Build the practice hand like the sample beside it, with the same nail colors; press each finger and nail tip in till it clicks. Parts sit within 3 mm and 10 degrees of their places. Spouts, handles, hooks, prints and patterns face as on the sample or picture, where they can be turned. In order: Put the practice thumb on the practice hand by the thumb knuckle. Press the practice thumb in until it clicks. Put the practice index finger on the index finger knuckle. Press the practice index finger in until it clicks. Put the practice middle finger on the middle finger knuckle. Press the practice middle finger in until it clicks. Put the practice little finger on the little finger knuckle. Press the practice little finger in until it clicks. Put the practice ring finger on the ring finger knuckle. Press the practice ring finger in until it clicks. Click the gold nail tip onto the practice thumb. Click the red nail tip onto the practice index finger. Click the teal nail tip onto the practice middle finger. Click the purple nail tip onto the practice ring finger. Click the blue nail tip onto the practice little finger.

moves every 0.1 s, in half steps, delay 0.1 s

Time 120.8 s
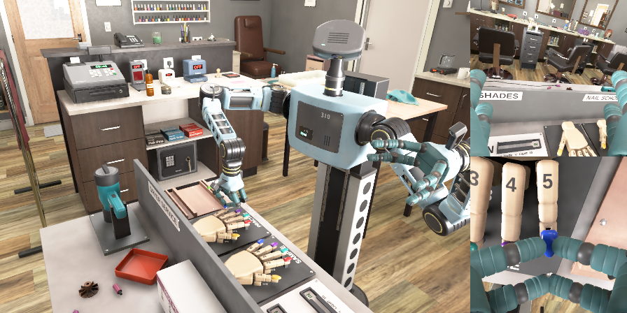C525 R497667504497600503425496566004t519491609i519511610m481505607r481494607e477588572 L581577401404507473472476593112t519566631i519434631m481434631r481566631e651637452

R500518503504500505500
R501520504
R501524504
R500526503
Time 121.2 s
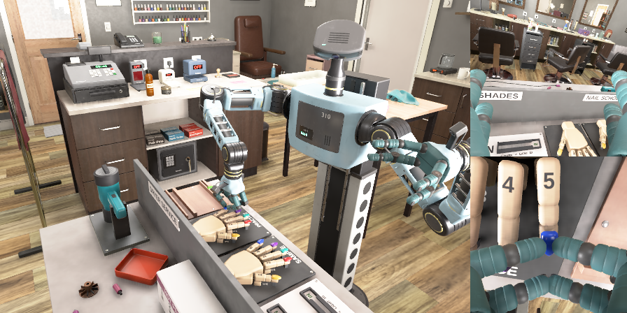C525 R498669504494600505425492566004t519491608i519511610m481505607r481494607e478589570 L582577401404507473472476593112t519566631i519434631m481434631r481566631e651637452

R498528501502500499500
R498532501
Rt500506498i500488494
hold
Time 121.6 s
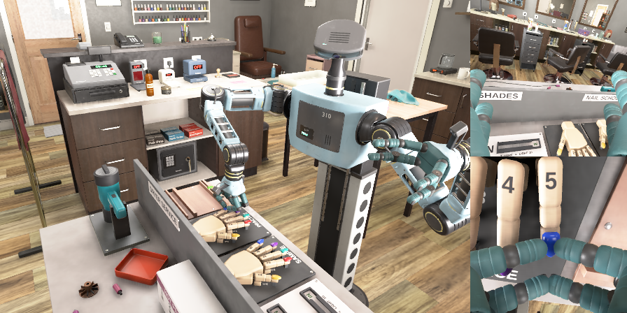C525 R498671504493600503425492566004t519492606i519512607m481505607r481494607e478590569 L582576401404507473472476593112t519566631i519434631m481434631r481566631e651637452

Rt500504500i500490496m500495496r500505496
Rt500502502i500493499m500498499r500502499
R498510504
R496496505
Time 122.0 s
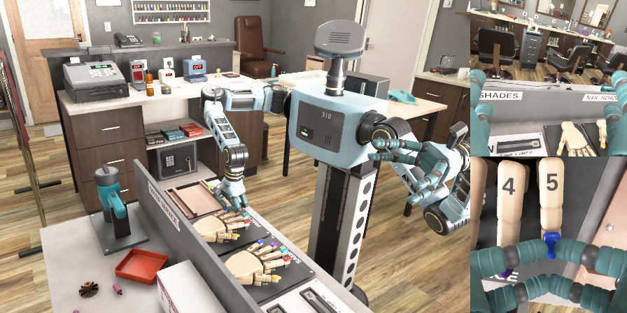C525 R498671503493600503425492566004t519492605i519512606m481506608r481494607e478590569 L582576401404507473472476593112t519566631i519434631m481434631r481566631e651637452

R498494504
R499496506
hold
hold
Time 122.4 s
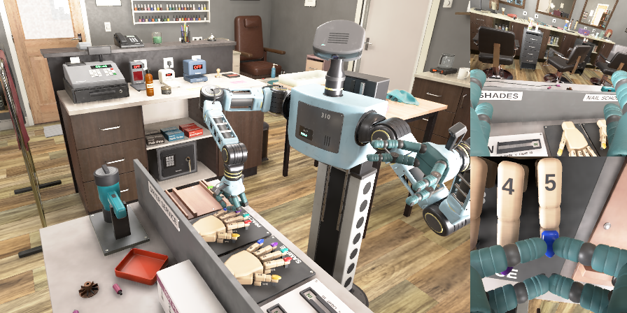C525 R497670504494600505425492566004t519491608i519511610m481506608r481494608e478590570 L581577401404507473472476593112t519566631i519434631m481434631r481566631e651637452

hold
Rt500502499i500497498m500499499r500501499
Rt500500499i500500499m500500499r500500499
Rt500498500i500502500m500502500r500498500
Rt500496500i500505500m500504500r500496500
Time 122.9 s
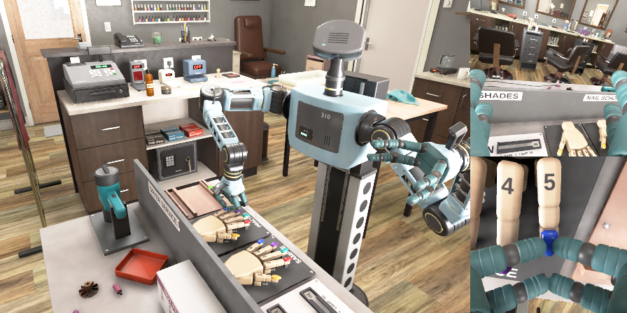C525 R497670504494600505425492566004t519490608i519511609m481507608r481493608e478590570 L581577401404507473472476593112t519566631i519434631m481434631r481566631e651637452

Rt500493500i500507500m500508500r500492500
Rt500493501m500508501r500493501
Rt500497501i500502500
Rr500497501
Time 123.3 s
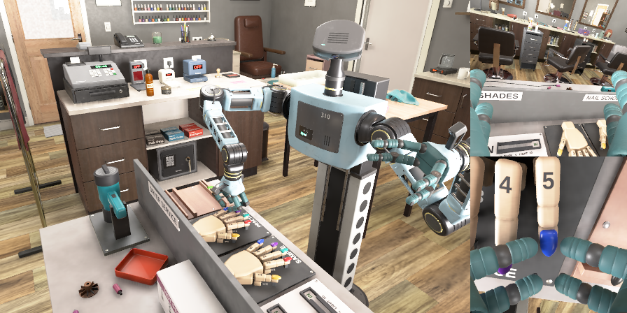C525 R497670504494600505425492566018t519484609i519517609m481514608r481486608e478590570 L581577401404507473472476593112t519566631i519434631m481434631r481566631e651637452

Ri500499500
hold
R500494503
R500486503
R498468504
R496448508
